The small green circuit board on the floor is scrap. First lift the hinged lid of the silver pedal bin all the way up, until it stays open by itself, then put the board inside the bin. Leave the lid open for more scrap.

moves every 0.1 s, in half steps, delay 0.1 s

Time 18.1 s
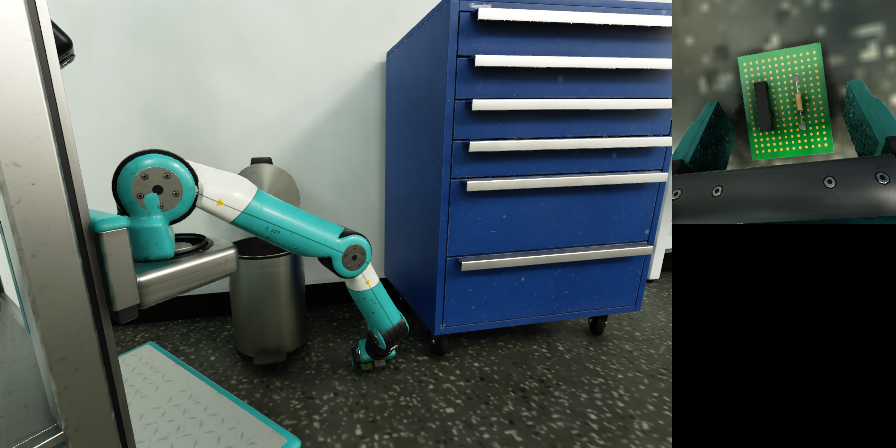C513 R523657465490576564599500516093e503553408

R500500500500502500460
R500502500500500500460
R500500500500500500490
R500500500500500500490
R500500500500500500490
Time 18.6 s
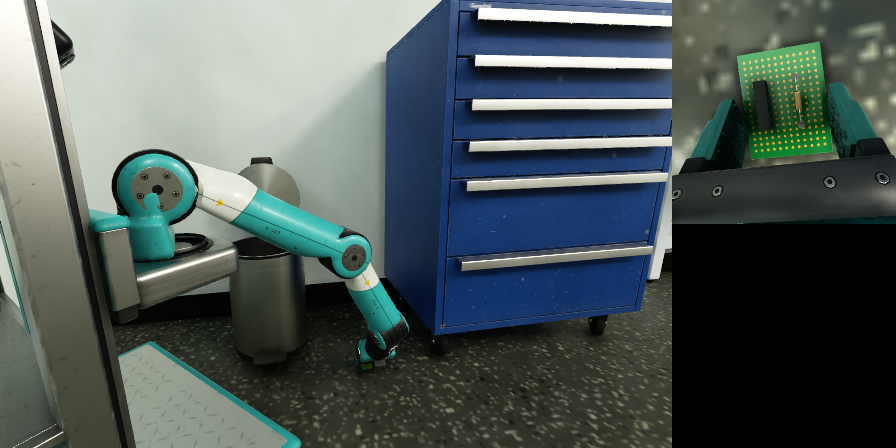C513 R523657465490576564599500516069e503553408

hold
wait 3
R500480500
R498454501
R497424503499498498500
R493404503499496498500
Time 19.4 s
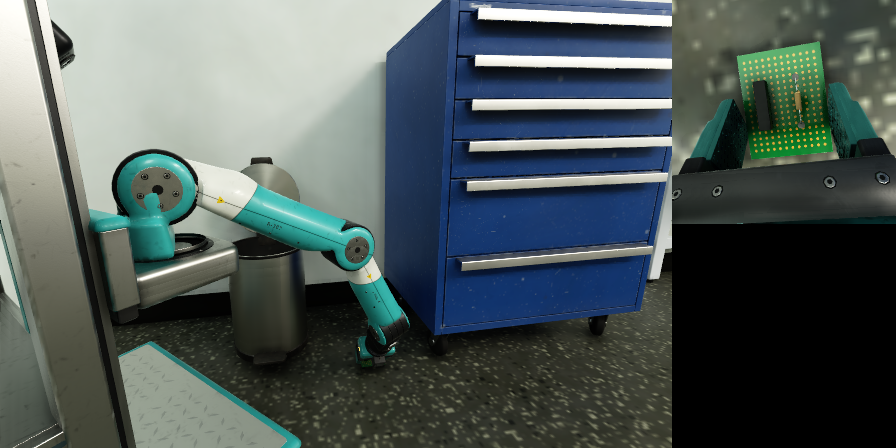C513 R523653465490576564599499516069e506547409

R490390507500494496500
R485386507501490493500
R482388508502488490500
R479388512502486490500
R475388514501484488500
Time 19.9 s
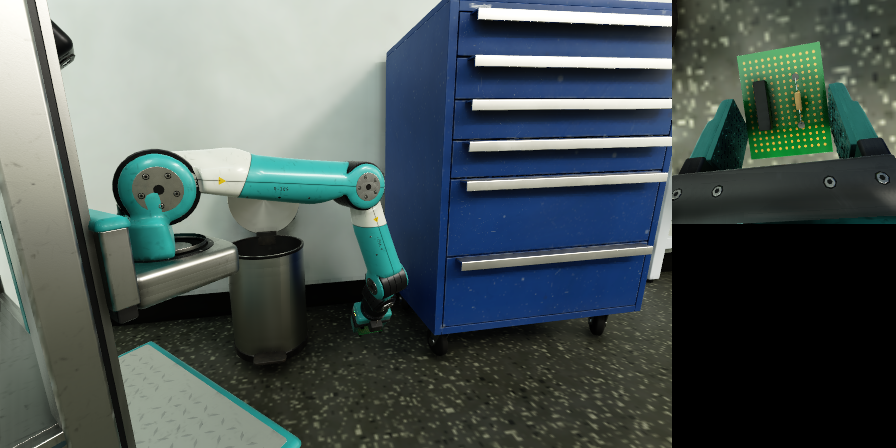C513 R520626466491576564597494522069e511517414

R474388514501484488500
R470392516503482488500
R466390518502480486500
R463392519501480484500
R459396521502482486500
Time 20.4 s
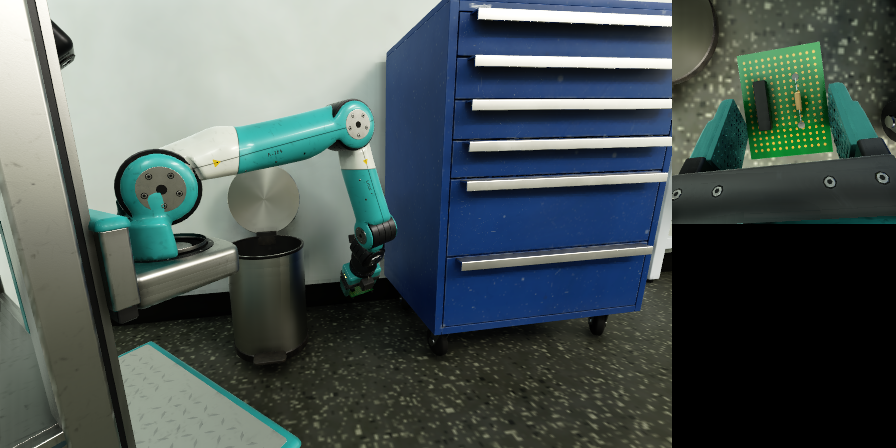C513 R513597470490576564592482536069e505488417

R455400521502482486500
R449400524499480483500
R446408525489480481500
R442410527480480481500
R442422527474482481500
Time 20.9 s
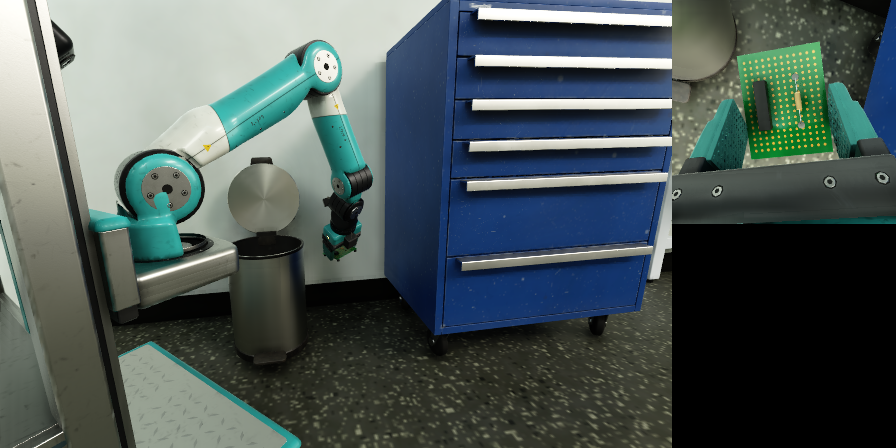C513 R500571476491579561580470551069e488462419

R437430527471484480500
R437444527469486481500
R432450529467486482500
R428458531468486484500
R424468531466486485500
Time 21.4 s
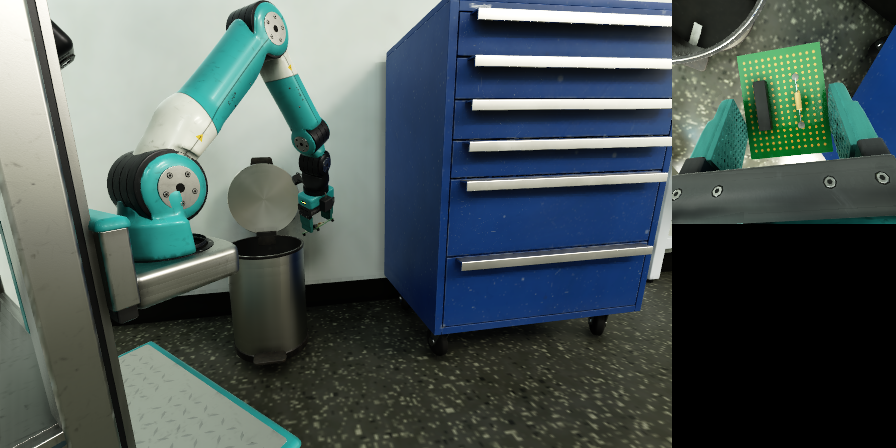C513 R484554483499593538566473570069e463446421

R418482533466486485500
R412492539465486487500
R412512539469488490500
R416528537472492491500
R436536528480494494500
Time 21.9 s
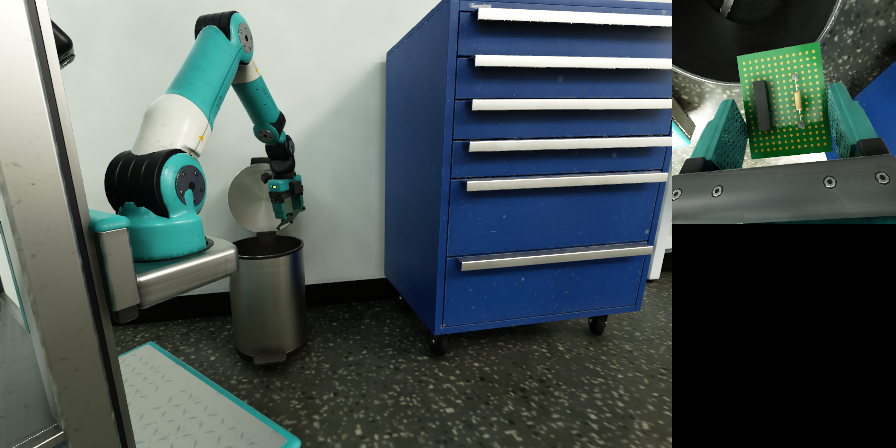C513 R463550491508599509555488583069e445448431

R461534516489498496500
R484522508
R495508503
R500500500500500500500
R500500500
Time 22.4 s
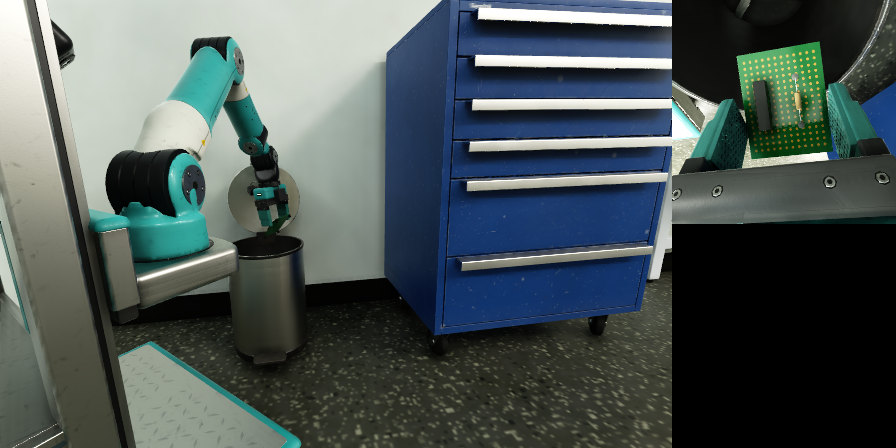C513 R453556495511599499553495585069e439455439

hold
R500502500
R500518500
R500540500
R500568500
R500588500
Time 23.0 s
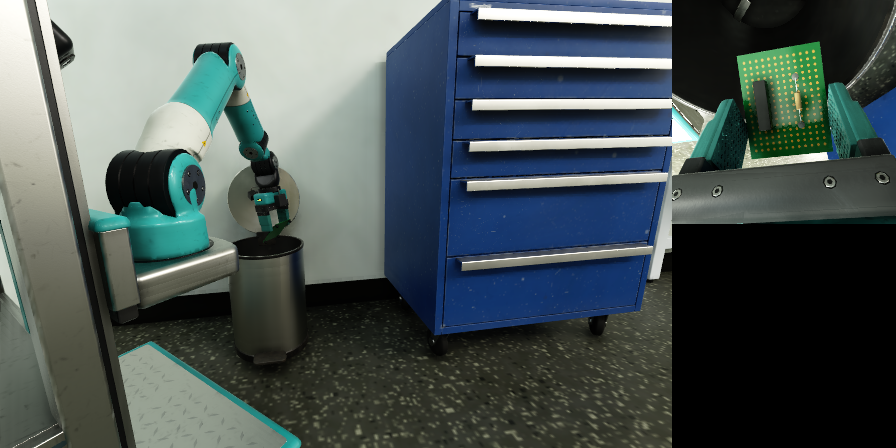C513 R453562496511599499553495585069e439457440

R499602498
R499606498500498500500
R500604500
R502604499
R502606499
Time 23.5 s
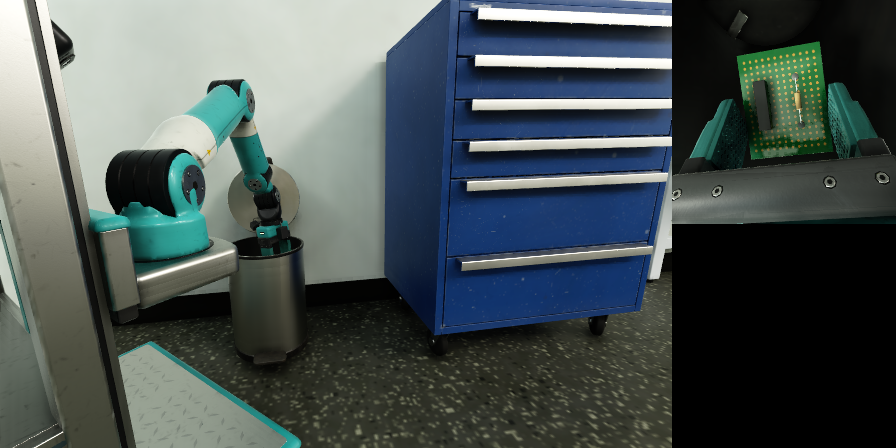C513 R453589495511599499552495585069e440473451

R500604500
R500606500
R500606500
R500604500
R499598498
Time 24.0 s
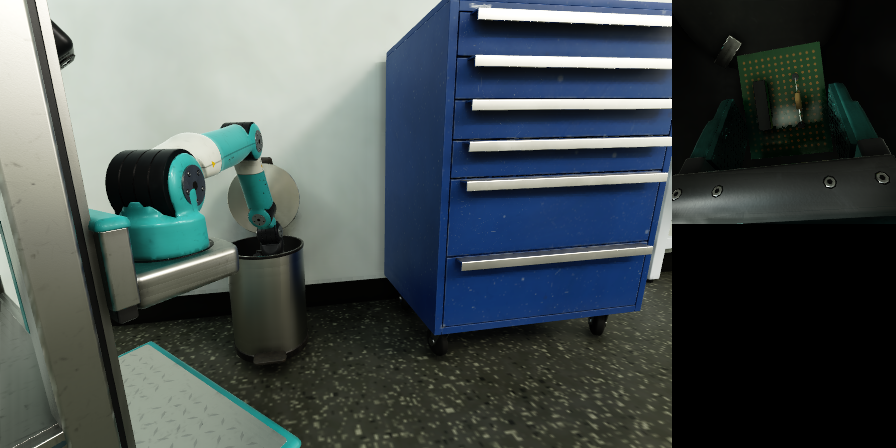C513 R453617495511599499552495585069e441496460

R499588498
R500576500
R500558500
R500550500
R500538500
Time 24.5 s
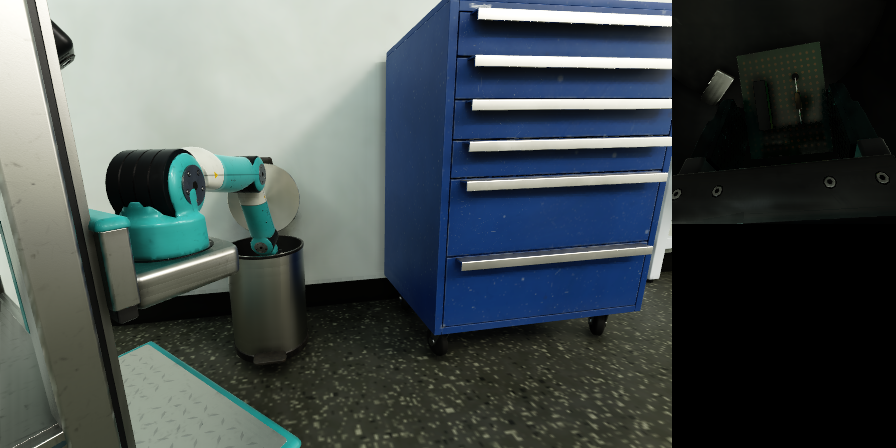C513 R453637495511599499552495585069e442516461

R500528500
R500514500
hold
hold
R500500500500500500525
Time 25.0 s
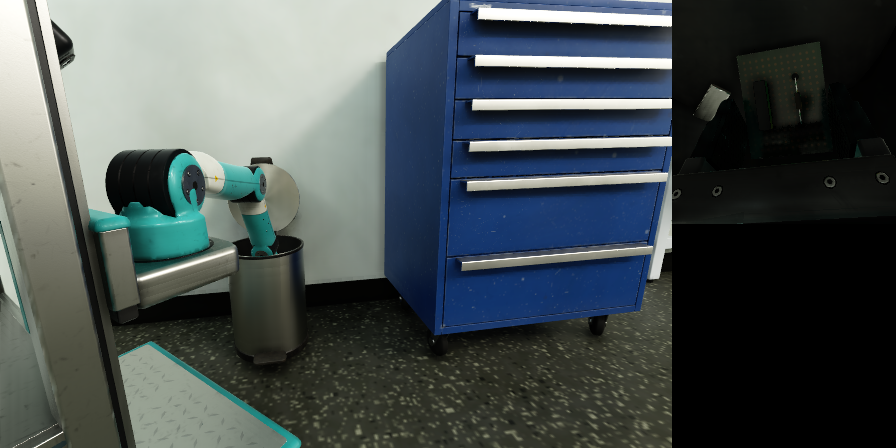C513 R453642495511599499552495585069e442523461

R500498500
R500480500
R500458500
R500430500
R500408500
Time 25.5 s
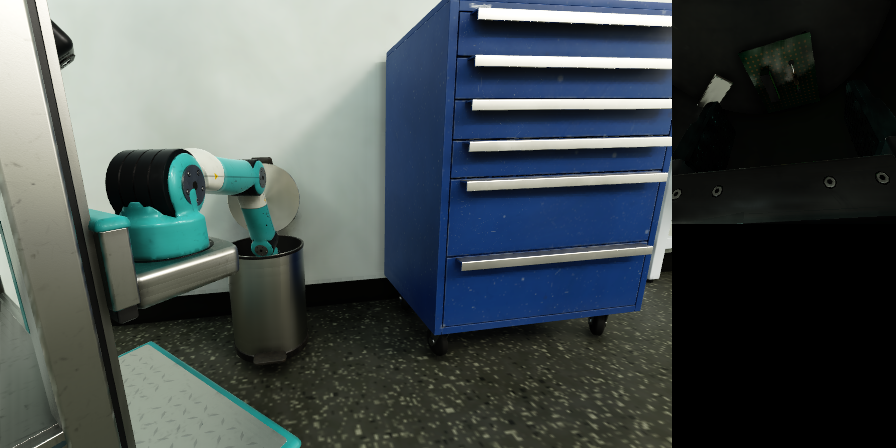C513 R453636495511599499552495585094e442518461

R501394502
R500392500
R500388500
R500392500
R499390503
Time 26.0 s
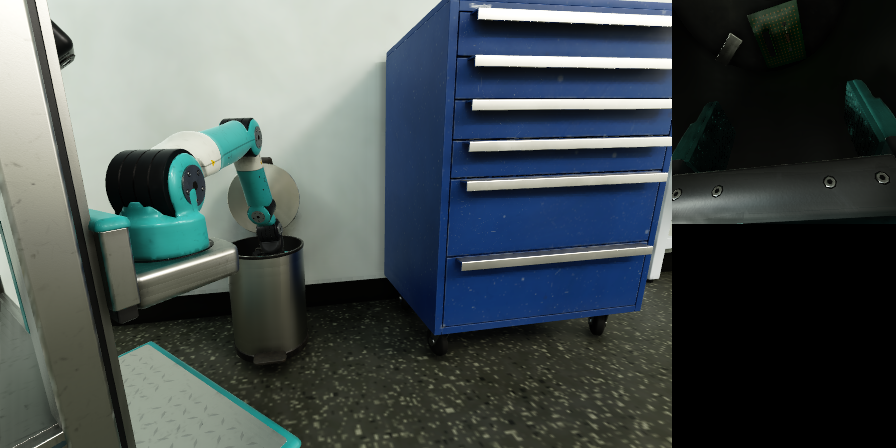C513 R453609495511599500552495585094e441493459

R500390500
R500390500
R500392500500500500500
R499394498511500499500
R497390495522498501500
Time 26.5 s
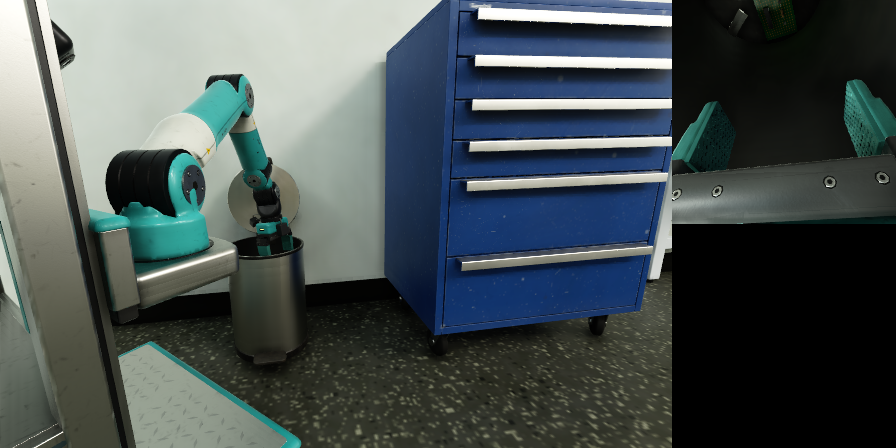C513 R453580495511599500552494585094e440470450

R497392484531498501500
R494396472536498501500
R491402458538498502500
R490410445537498503500
R488424437534498502500
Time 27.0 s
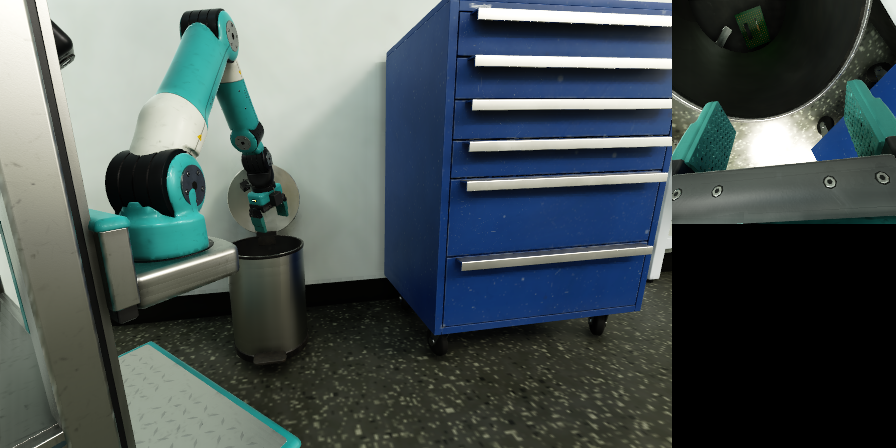C513 R451553488510595531550469580094e439445429

R487436433531498501500
R489452443527500501500
R492472459518500501500
R495488480
R498496492
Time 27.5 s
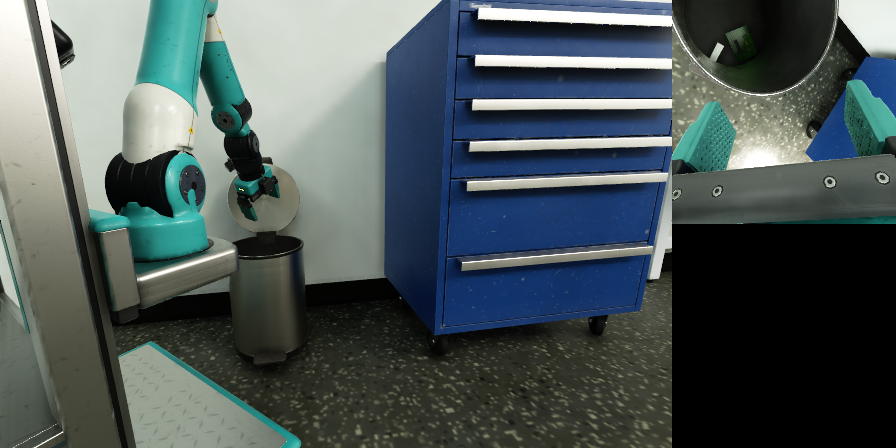C513 R449540474509585552550451572094e438432406

R500500500500500500500
hold
hold
hold
hold
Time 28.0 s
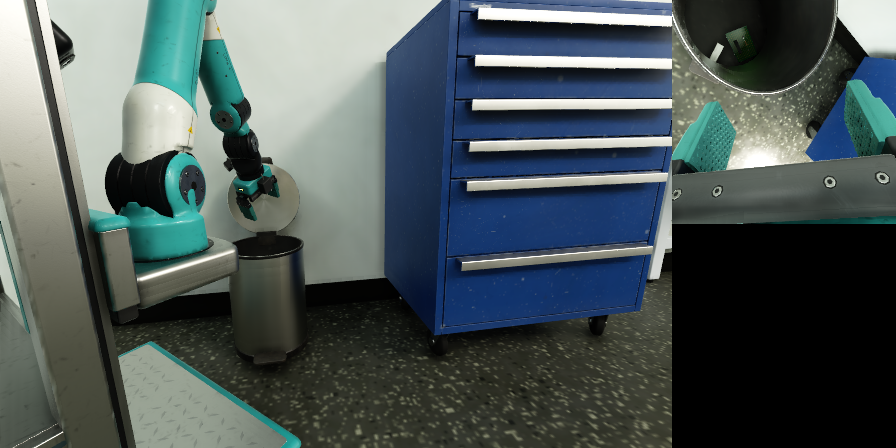C513 R449540474509585552550451571094e438432405

hold
hold
hold
hold
hold
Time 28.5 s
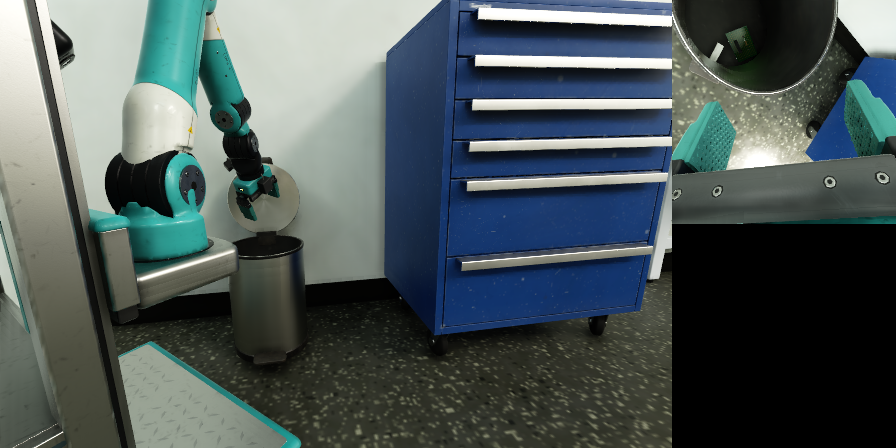C513 R449540474509585552550451571094e438432405

done
